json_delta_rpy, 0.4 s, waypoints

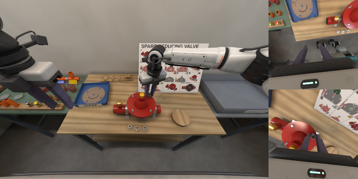R 498 -92 128, 0 0 -100, 32 -95 0, 27. L 329 270 278, 0 0 -100, 0 -100 0, 55. Base. Head 0 48. Camera 149 0 562, 67 0 -74, 0 -100 0

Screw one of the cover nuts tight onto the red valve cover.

{"right": {"position": {"x": 0.2, "y": -0.4, "z": 0.0}, "rotation": {"roll": 0.0, "pitch": 0.0, "yaw": 0.1}, "grip": 0.00}, "left": {"position": {"x": -0.1, "y": -0.2, "z": -0.1}, "rotation": {"roll": -0.1, "pitch": 0.0, "yaw": 0.1}}}
